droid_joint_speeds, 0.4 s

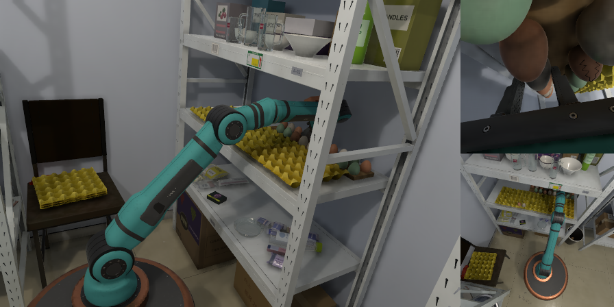R joints 74 37 54 45 88 -91, 476 -873 947, 68 19 -71, -27 96 0, 40. Base. Camera -827 -140 1410, 89 -24 -39, -22 -97 10

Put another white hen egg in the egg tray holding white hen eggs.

[0.00, 0.00, -0.08, 0.00, 0.06, 0.06, 0.65, 0.000, 0.000, 0.000]
